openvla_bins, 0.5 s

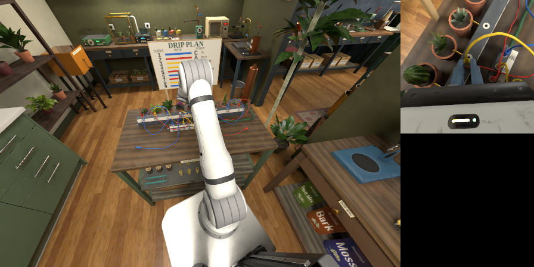R 9 -184 970, 48 18 86, 67 57 -49, 11. Base. Head -26 49. Camera 719, 0 -66 -75

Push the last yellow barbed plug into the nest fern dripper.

139 123 132 128 128 128 1 128 128 128 128 128
